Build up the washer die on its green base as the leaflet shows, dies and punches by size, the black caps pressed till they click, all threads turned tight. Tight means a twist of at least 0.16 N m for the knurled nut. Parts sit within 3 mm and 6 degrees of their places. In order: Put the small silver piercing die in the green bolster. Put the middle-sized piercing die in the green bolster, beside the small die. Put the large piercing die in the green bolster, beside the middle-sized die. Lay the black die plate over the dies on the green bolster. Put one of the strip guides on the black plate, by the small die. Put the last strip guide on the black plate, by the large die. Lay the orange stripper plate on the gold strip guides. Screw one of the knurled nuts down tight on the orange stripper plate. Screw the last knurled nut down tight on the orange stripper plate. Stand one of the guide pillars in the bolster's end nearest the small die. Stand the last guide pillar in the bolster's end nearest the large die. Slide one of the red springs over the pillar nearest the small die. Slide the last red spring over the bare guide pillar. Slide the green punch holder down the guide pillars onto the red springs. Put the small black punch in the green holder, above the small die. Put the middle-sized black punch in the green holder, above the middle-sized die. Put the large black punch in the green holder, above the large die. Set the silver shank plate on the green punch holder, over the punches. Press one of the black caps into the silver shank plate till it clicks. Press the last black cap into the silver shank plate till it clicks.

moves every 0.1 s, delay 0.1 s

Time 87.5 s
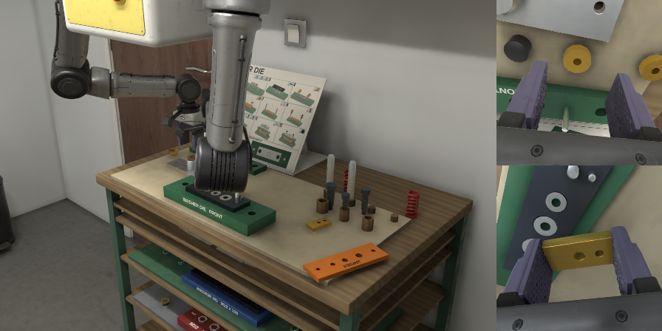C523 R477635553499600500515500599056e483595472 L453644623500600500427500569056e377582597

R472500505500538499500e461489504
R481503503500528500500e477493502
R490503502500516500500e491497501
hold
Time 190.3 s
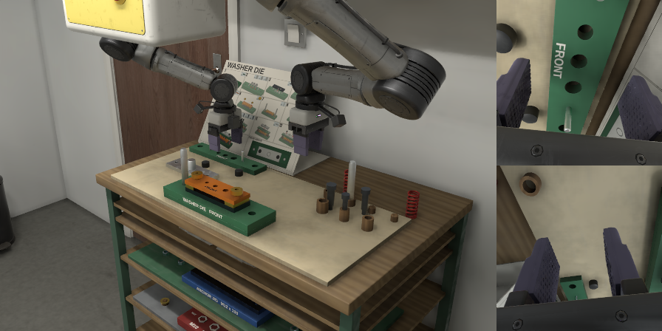C523 R542621550499600500431499427044e572557476 L480645624500600500569500572082e406563630

R564503489
R551503491
R534502494
R517501497
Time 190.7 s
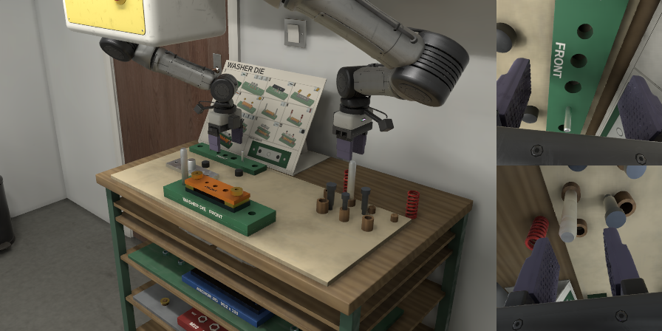C523 R563622546499600500431499428044e576551469 L480645624500600500569500572082e406564630

hold
R500500500500500499500
hold
hold
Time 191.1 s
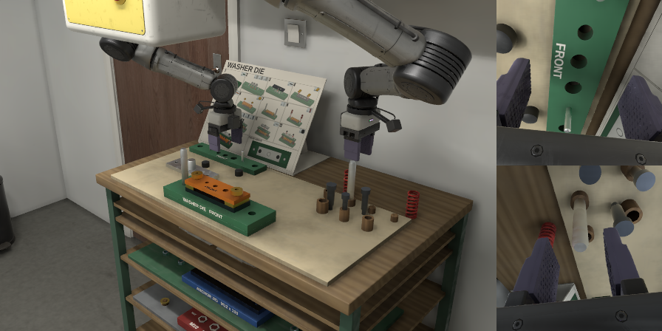C523 R565622546500600500431500427044e576550469 L480645624500600500569500572082e406564630

R496508506
R492517510
R492526508
R497530503
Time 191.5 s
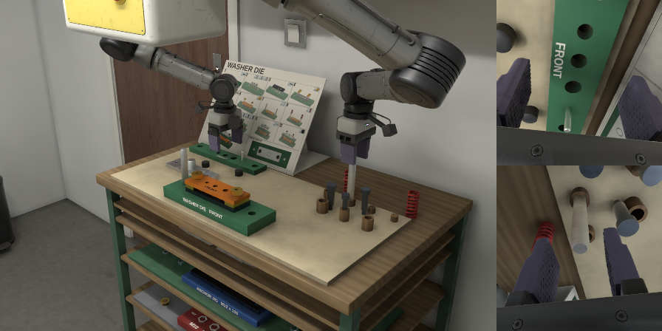C523 R562628549500600500431500427044e574554472 L479645625500600500569500573082e406564630

R500525499
R500516500
R501507500
hold
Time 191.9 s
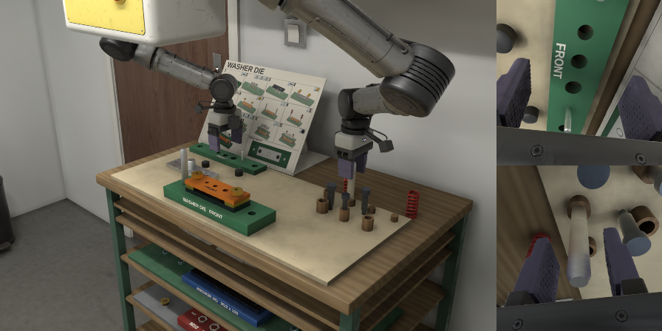C523 R563636548500600500431500427044e572557474 L480645624500600500569500572082e406564630

hold
R500500500500500500465
hold
hold
hold
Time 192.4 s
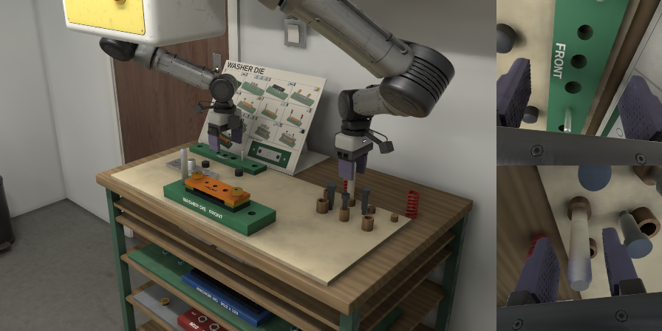C523 R563636548500600500431500427033e572557474 L480645624500600500569500572082e406564630

hold
hold
hold
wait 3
R500488500
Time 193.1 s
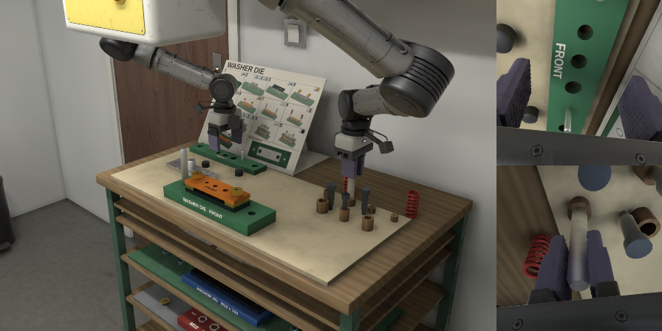C523 R563636548500600500431500427018e572557474 L480645624500600500569500572082e406564630

R498475500
R493460497
R484453493
R471458488
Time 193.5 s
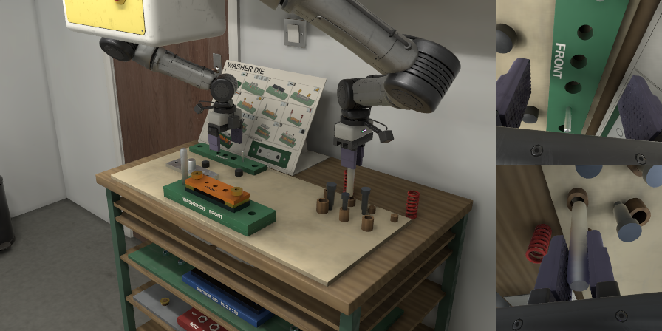C523 R560624548500600500431500427018e575552470 L480645624500600500569500572082e406563630

R459471483e503494490
R450487480
R447499478
R445507478
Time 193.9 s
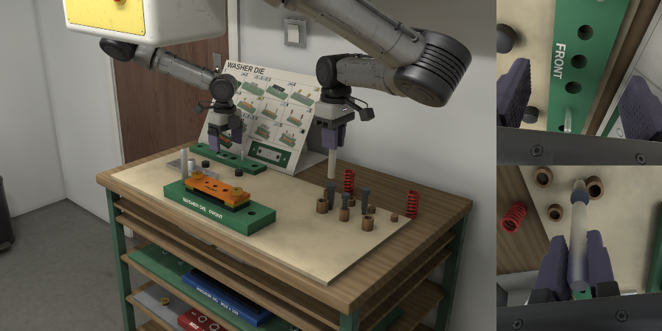C523 R546614541501600500431500427018e576551467 L480645624500600500569500572082e406564630

R446511478
R446513478
R447513478
R446513478
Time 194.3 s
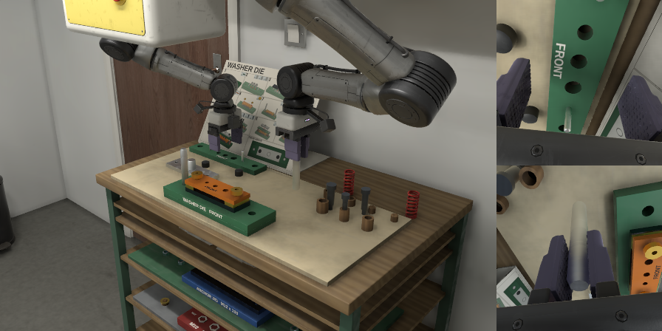C523 R523618532500600500431500428018e569560465 L480645624500600500569500573082e406564631

R449513479
R460511483
R473509489
R487505495
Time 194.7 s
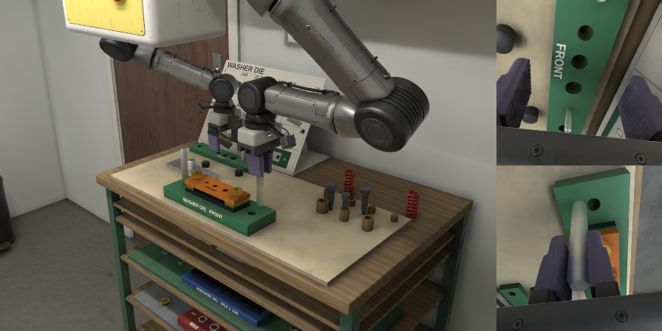C523 R502624523500600500431500428018e558572465 L479645624500600500569500573082e406564631

hold
hold
hold
hold
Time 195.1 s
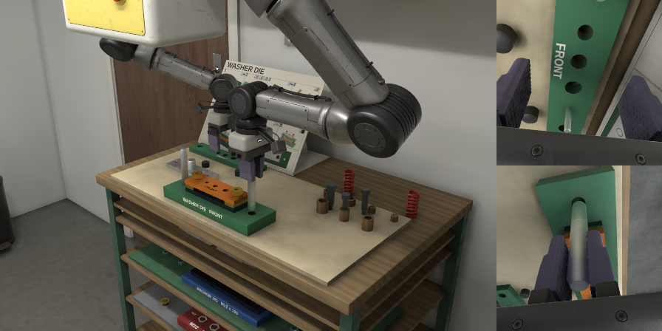C523 R500625522500600500431500427018e558572465 L480645624500600500569500572082e406564630

R500504500
R500509500
R500511500
R500510500
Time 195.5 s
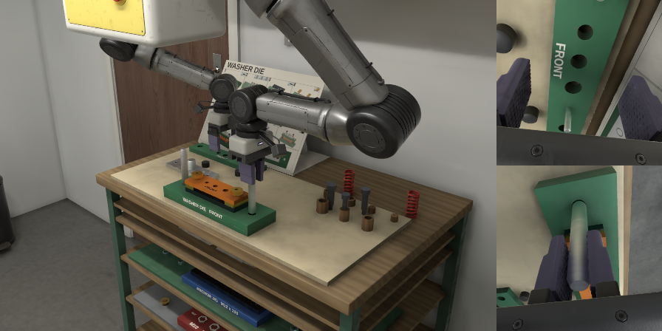C523 R500628522500600500431500427018e557573465 L479645624500600500569500572082e406564630

R500511500
R500513499500500500514
hold
R500502500
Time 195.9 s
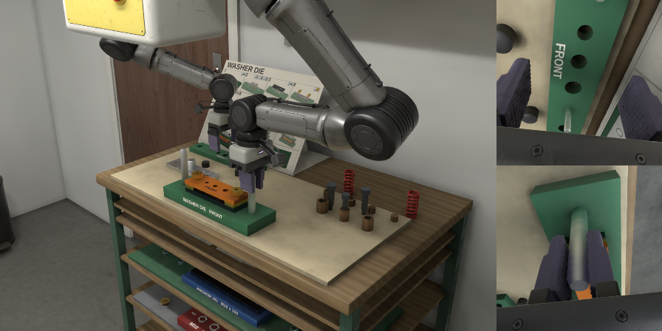C523 R500632522500600500431500427021e556573464 L480645624500600500569500573082e406564630

hold
hold
hold
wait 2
R500488500500500500523
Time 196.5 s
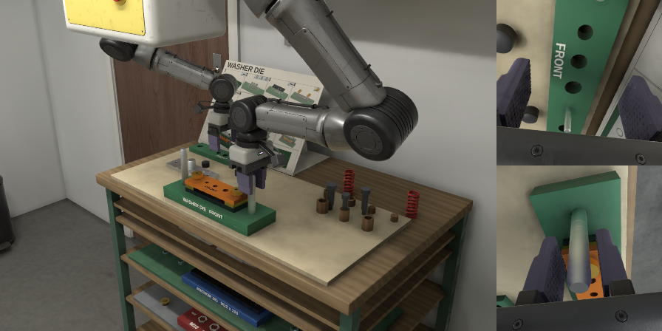C523 R500633522500600500431500427032e556574464 L480645624500600500569500572082e406564630

R501475501e508494504
R507463504
R514461509
R529477519
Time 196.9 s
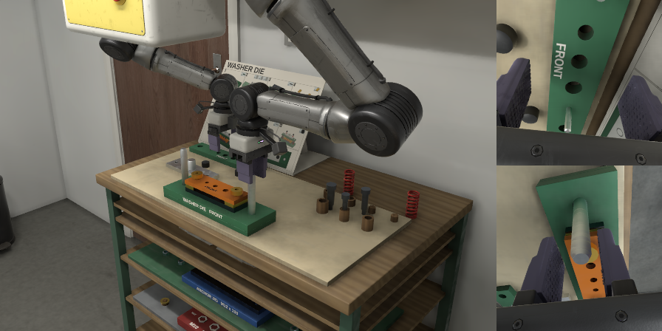C523 R501621523500600500431500427043e560570466 L480645624500600500569500572082e406564630

R542498528
R549512532
R549515532
R548516532
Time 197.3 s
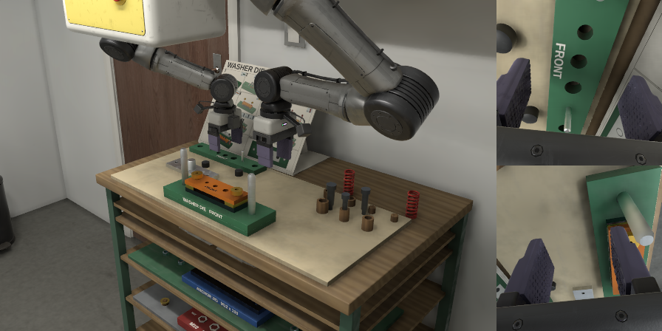C523 R518621535500600500431500427055e567564470 L480645624500600500569500572082e406564630

R549516532
R548517532
R549517532
R548516532
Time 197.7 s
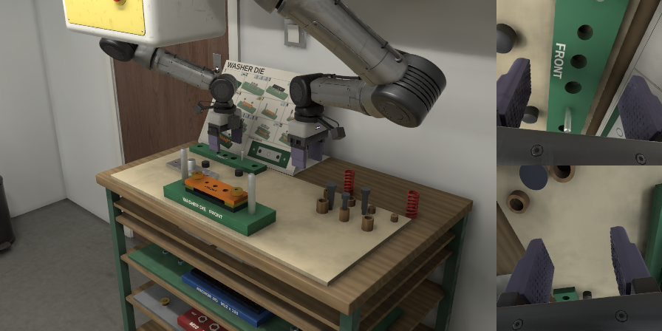C523 R539628548499600500431499427055e570561476 L480645624500600500569500572082e406564630

R548516532
R548516532
R546516530
R536512524e499497525
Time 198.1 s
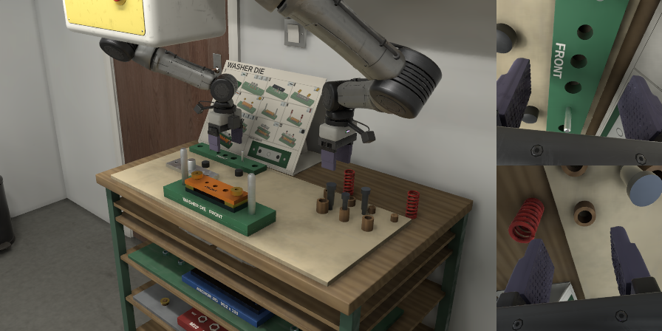C523 R559635562499600500431499427055e570561487 L480645624500600500569500572082e406564630

R525509516
R513505508
hold
hold
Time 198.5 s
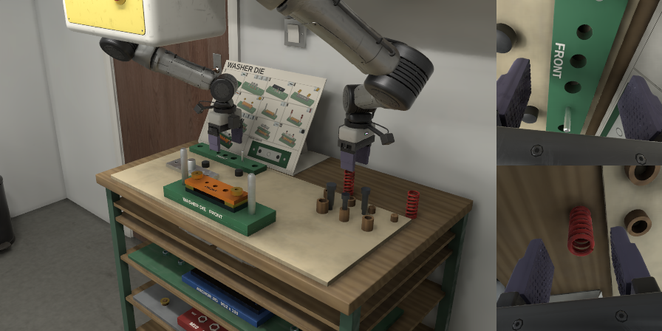C523 R568638568499600500431500428055e569560492 L480645624500600500569500572082e406564630

hold
R494505504
R490511508
R491518507
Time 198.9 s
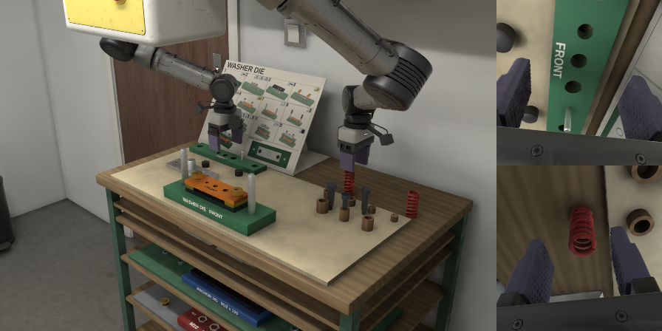C523 R567639569500600500431500427055e569560493 L480645624500600500569500572082e406564630

R497520503
R500517500
R500511499
R500505500
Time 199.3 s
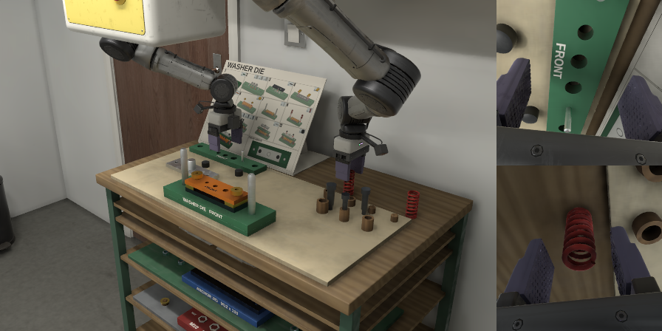C523 R565647570500600500431500427055e565564497 L480645624500600500569500572082e406564630

hold
hold
R500500500500500500464
hold
hold
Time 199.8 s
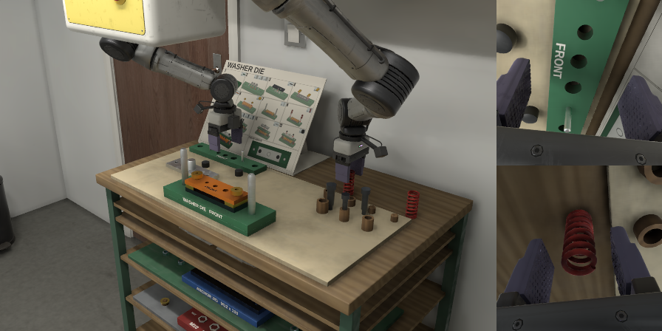C523 R565647570500600500431500427052e565564497 L480645624500600500569500572082e406564630

hold
hold
hold
hold
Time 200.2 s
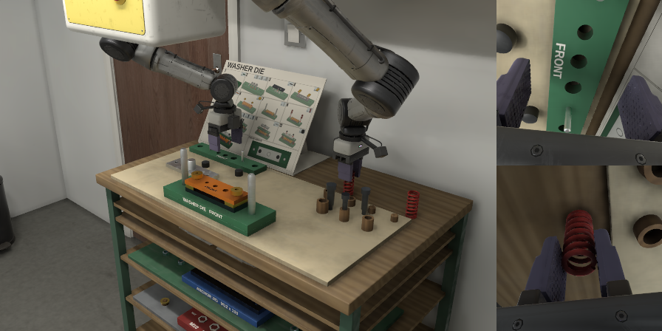C523 R565647570500600500431500427029e565564497 L480645624500600500569500572082e406564630

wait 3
R496488500
R490476500
R473469499
R455469498
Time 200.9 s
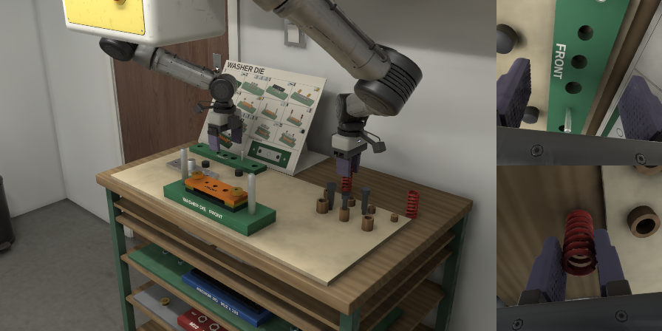C523 R562641570500600500431500428029e567562494 L480645624500600500569500572082e406564630

R441473497
R438478497
R438480497
R438481497e489509512
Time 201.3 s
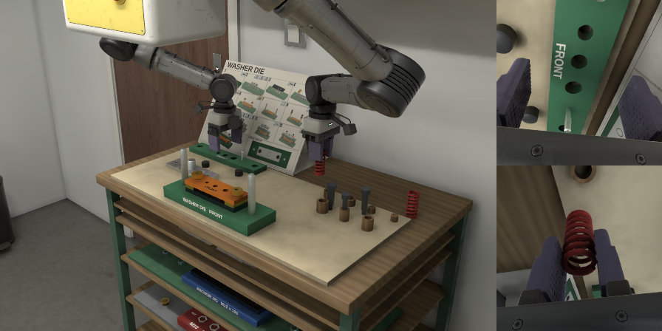C523 R539630569500600500431500428029e565565494 L480645624500600500569500572082e406564630

R438481497
R438480498
R438480497
R438480497
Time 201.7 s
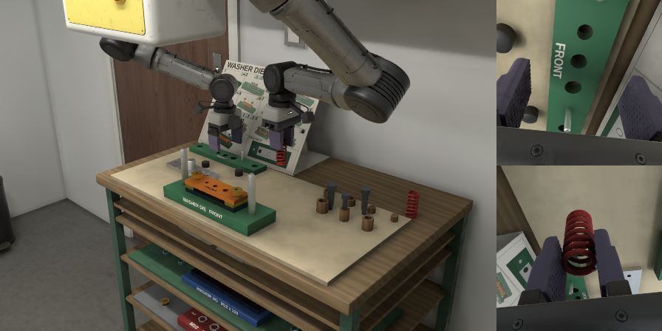C523 R513621567500600500431500428029e558570501 L480645624500600500569500572082e406564630

R438480497
R438480497
R438480497
R438480497e465507535
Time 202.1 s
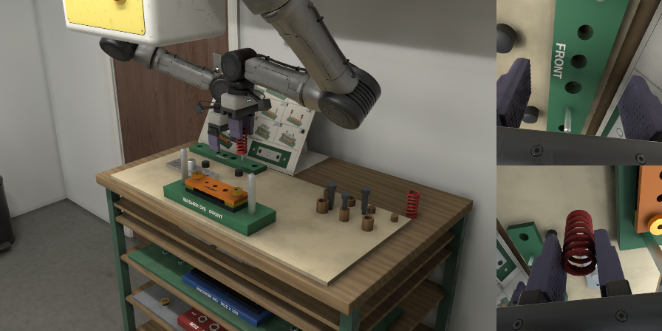C523 R487613566500600500431500427029e544576512 L480645624500600500569500572082e406564630

R438482498e473493547
R441486498e476483553
R454495498e477488537
R468504498e479498518
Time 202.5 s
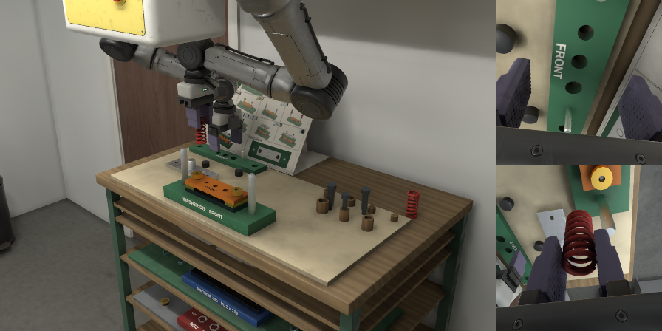C523 R461606565500600500431501427029e533573530 L480645625500600500569500573082e406564630

R484506498
hold
R500500501
hold
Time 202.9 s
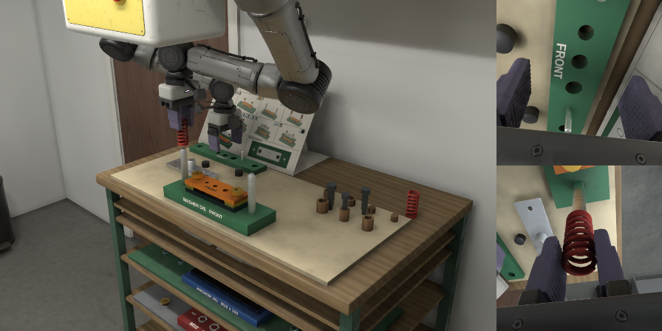C523 R455608564500600500431500427029e529573531 L480645624500600500569500572082e406564630

hold
R500504500
R500508500
R500509500
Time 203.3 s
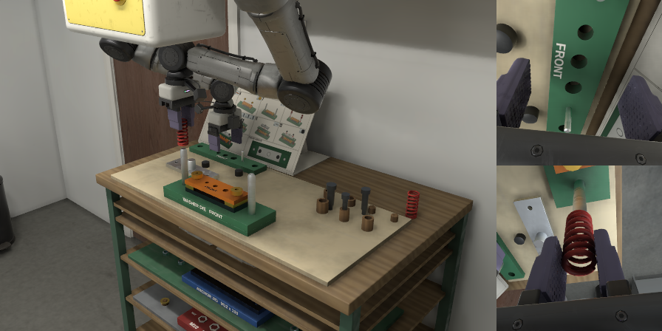C523 R455609564500600500431500427029e529574531 L480645624500600500569500572082e406564630

R500510500
R500516500
R500522500
R500525500
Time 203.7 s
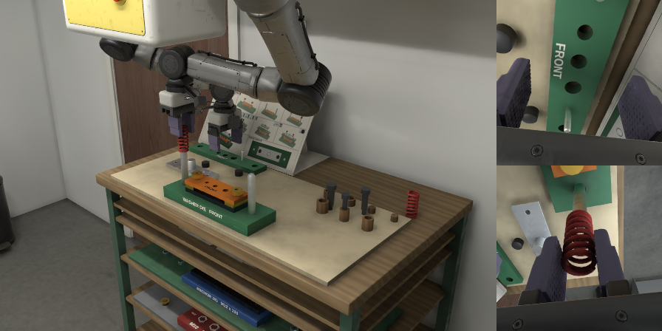C523 R455615564500600500431500427029e529575529 L480645624500600500569500572082e406564630

R500526499
R500526500
R501526500
R500525500
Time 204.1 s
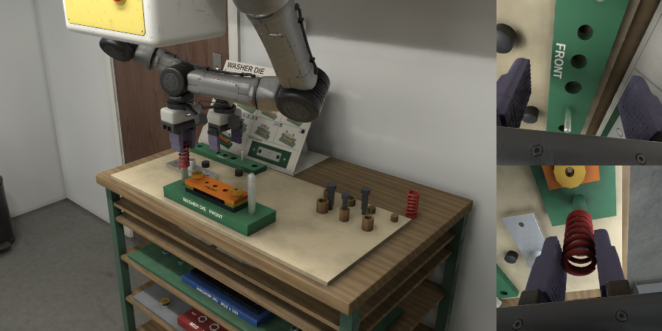C523 R455625564500600500431500427029e528577527 L480645624500600500569500572082e406564631

R500524500
R500519500
R500513500500500500514
R500507500
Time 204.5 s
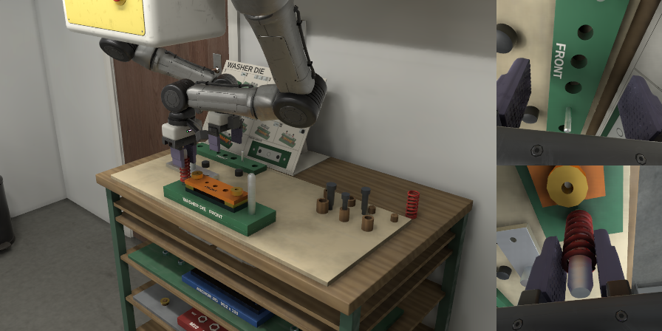C523 R455635564500600500431500427029e526580524 L480645624500600500569500572082e406564631

hold
hold
hold
hold
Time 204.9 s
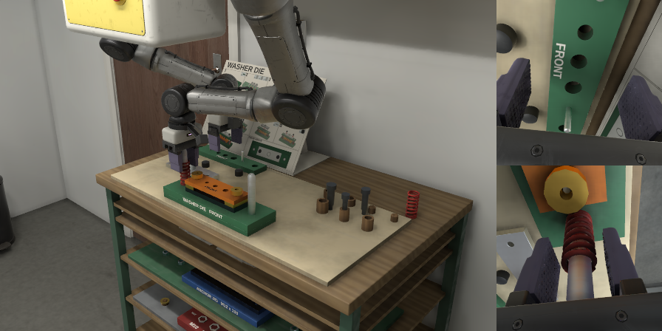C523 R455636564500600500431500427043e526580524 L480645624500600500569500572082e406564631

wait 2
R500487500500500500512
R501472500
R508458499e515489508
R518454496e523486505
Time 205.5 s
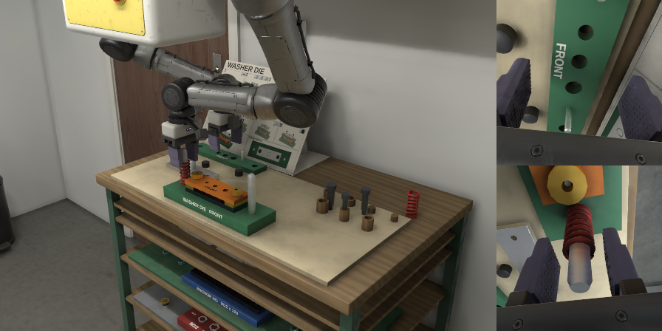C523 R455631564500600500431500427046e527579525 L479645624500600500569500572082e406564630

R538470492e537486492
R556492488
R566506485
R566509486
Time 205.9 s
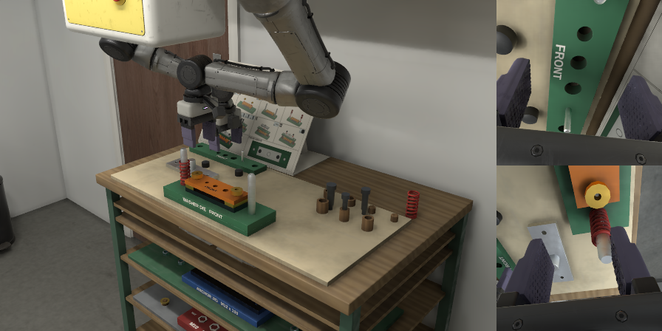C523 R473619561500600500431500427055e547572518 L480645624500600500569500572082e406564630

R565509487
R564509486
R565509485
R565510486
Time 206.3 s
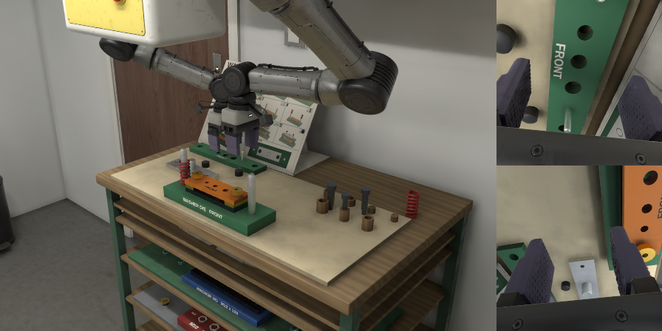C523 R501623555499600500431500427055e565563501 L480645624500600500569500573082e406564631

R565509487e529473464
R565509487
R565509487
R565509486
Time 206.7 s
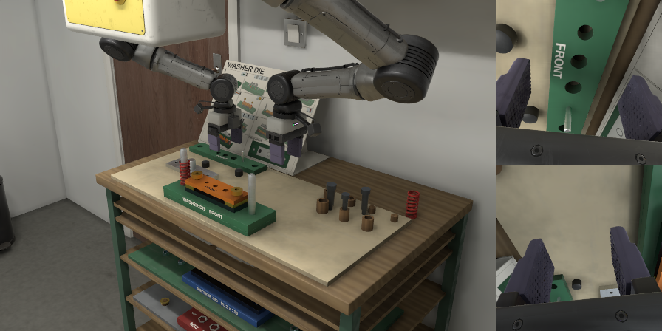C523 R528627549500600500431500427055e575553486 L480645624500600500569500572082e406564630

R565509486
R565509486
R564509486
R564509486
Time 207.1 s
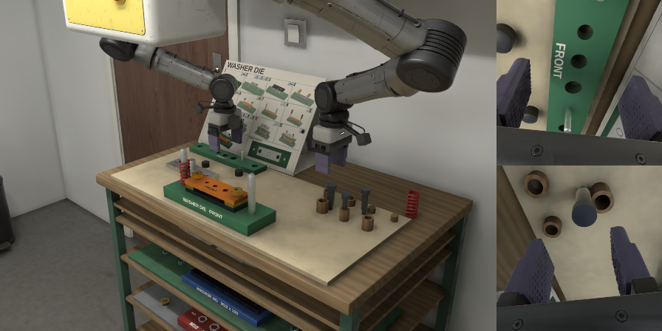C523 R555630544499600500431499427055e580545475 L480645624500600500569500572082e406564630

R564509486e506486488
R565509487e505488493
R565509487
R561510487
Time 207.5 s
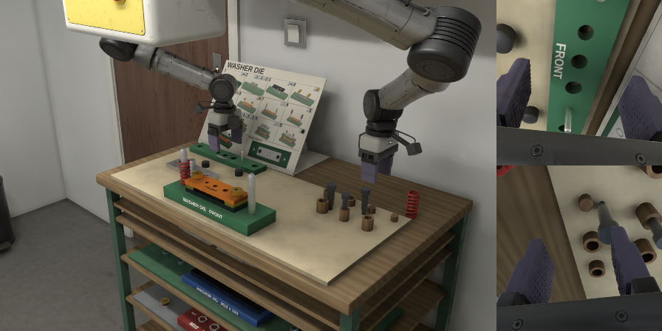C523 R583634538499600500431500427055e582541471 L480645624500600500569500572082e406564630

R548509489
R533507493
R516504497
R505501499
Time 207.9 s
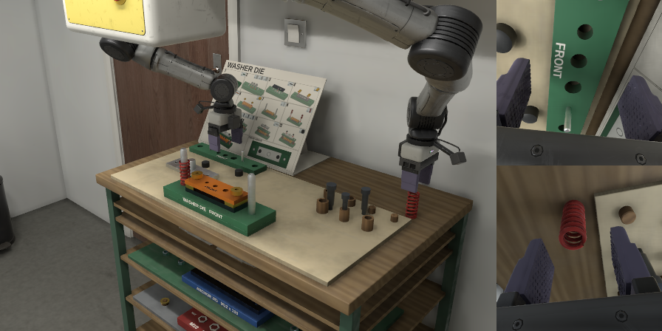C523 R601638534499600500431500428055e582541473 L480645624500600500569500573082e406564630

hold
hold
R496506505
R492512510
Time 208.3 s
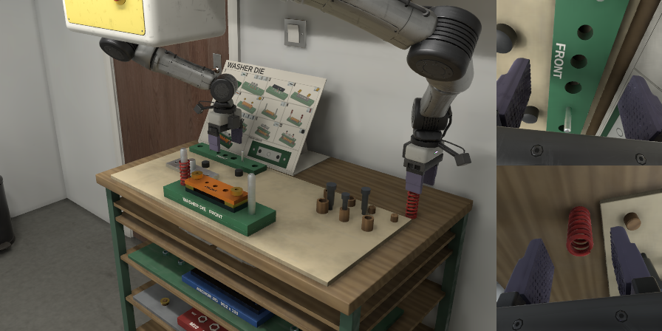C523 R601638534500600500431500428055e582541473 L480645624500600500569500572082e406564630

R493518509
R497520503
R500516499
R500511500
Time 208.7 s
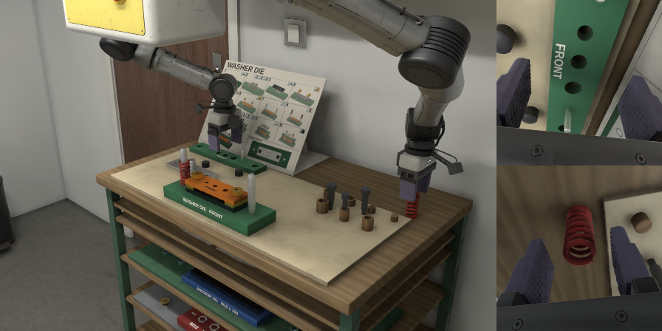C523 R599646537500600500431500427055e579547478 L480645624500600500569500572082e406564630

R500506500
R500502501
hold
R500499500500500500464
hold
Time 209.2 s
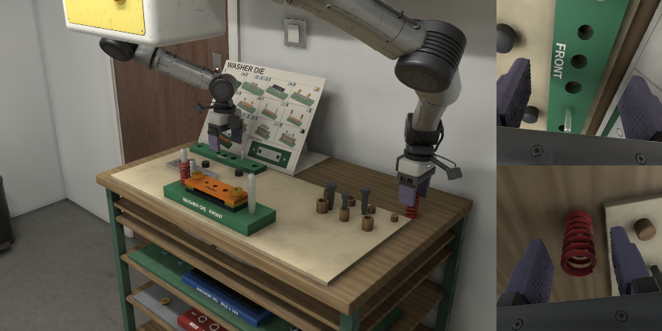C523 R599647537500600500431500427055e579548478 L480645624500600500569500572082e406564630

R500500500
hold
hold
hold
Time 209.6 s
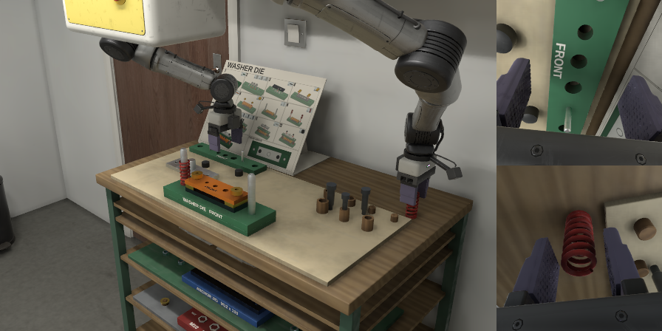C523 R599647537500600500431500428035e579548478 L480645624500600500569500572082e406564630

hold
hold
hold
hold
R498488500
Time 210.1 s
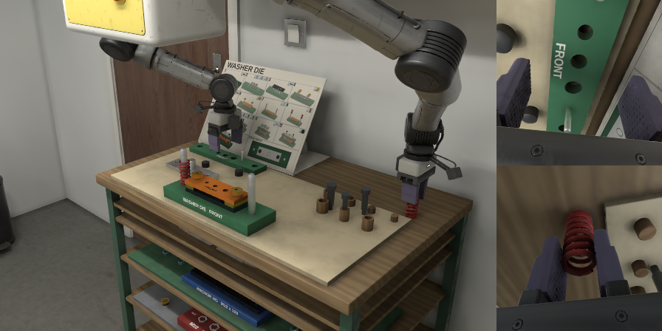C523 R599647537500600500431500428028e579548478 L480645624500600500569500572082e406564630

R493476499e508484487
R481464497e511476479
R467458494500500500500e510474474
R458456493
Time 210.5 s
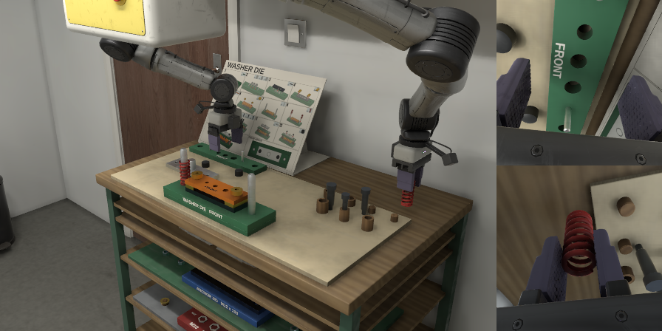C523 R591634536500600500431500427028e582539470 L480645624500600500569500572082e406564631

R455458493
R450468493
R444478493
R439485492
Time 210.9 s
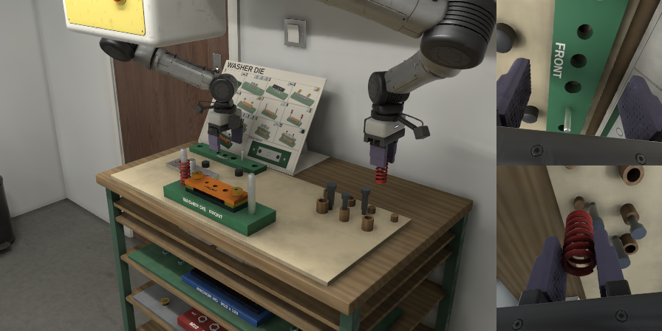C523 R574621533501600500431501427028e583534463 L480645624500600500569500572082e406564631

R439486492
R440487491
R440487491
R440487492e497513512
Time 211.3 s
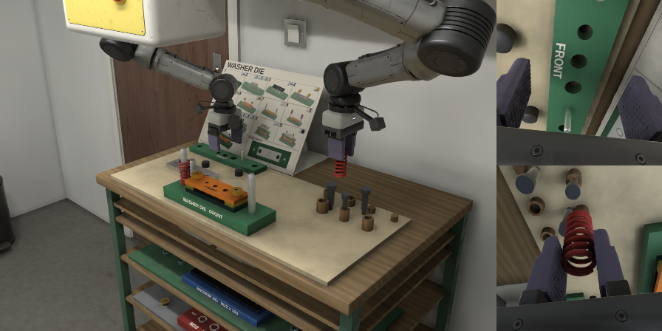C523 R549615529500600500431500427028e582536461 L480645624500600500569500572082e406564631

R440487492
R441486492
R439487492
R440489492
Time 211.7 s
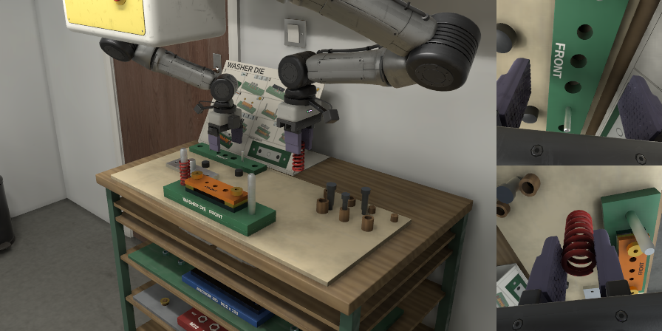C523 R523609526500600500431500427028e580544468 L480645624500600500569500572082e406564630

R443492492
R455499494
R469505496
R485505498
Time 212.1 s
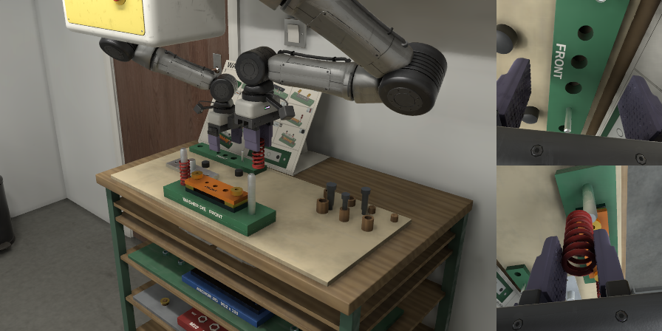C523 R501607523500600500431500427028e571560480 L479645624500600500569500573082e406564630

R495502499
hold
hold
R501504500
